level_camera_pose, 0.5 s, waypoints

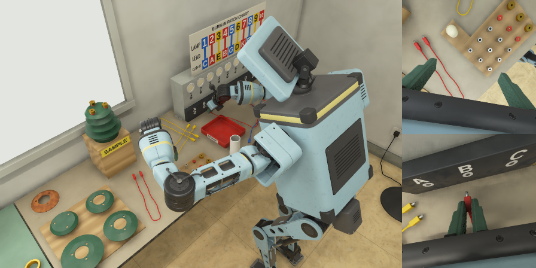R 16 1111 1396, -35 86 38, 73 0 68, 11. L -196 956 900, 7 97 22, 96 -1 -27, 110. Base. Camera 1163, -2 68 73, 100 3 0
R504778599465586538573500568011 L451739475507597522596499473110 B500500500

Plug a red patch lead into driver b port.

R502778604464586536572501570000
